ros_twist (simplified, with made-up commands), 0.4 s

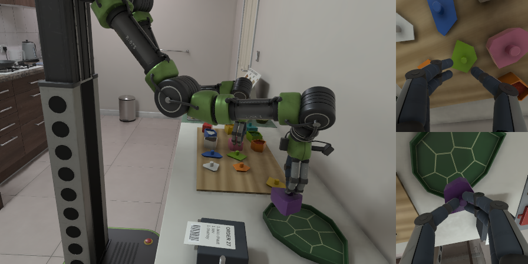R 633 -416 982, -1 -11 -99, -3 -99 11, 5, tips 0 -12 145, 12 9 146, -12 11 146. L 563 37 925, -5 -9 -99, 45 89 -10, 31, tips 0 25 145, 12 -24 147, -12 -24 146. Base. Camera 364 -1033 1353, 2 94 -35, 100 0 6

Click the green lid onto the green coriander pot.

right_twist: {linear: {x: 0.001, y: 0.000, z: -0.023}, angular: {x: 0.01, y: 0.01, z: 0.00}}
right_gripper: {position: 0.000}
right_thumb: {thumb_x: 0.000, thumb_y: 0.000, thumb_z: 0.000}
right_index: {index_x: 0.000, index_y: 0.000, index_z: 0.000}
right_middle: {middle_x: 0.000, middle_y: 0.000, middle_z: 0.000}
left_twist: {linear: {x: 0.001, y: -0.001, z: -0.010}, angular: {x: 0.00, y: 0.00, z: 0.00}}
left_gripper: {position: 0.031}
left_thumb: {thumb_x: 0.000, thumb_y: 0.000, thumb_z: 0.000}
left_index: {index_x: 0.000, index_y: 0.000, index_z: 0.000}
left_middle: {middle_x: 0.000, middle_y: 0.000, middle_z: 0.000}
cmd_vel: {linear: {x: 0.000, y: 0.000}, angular: {z: 0.000}}
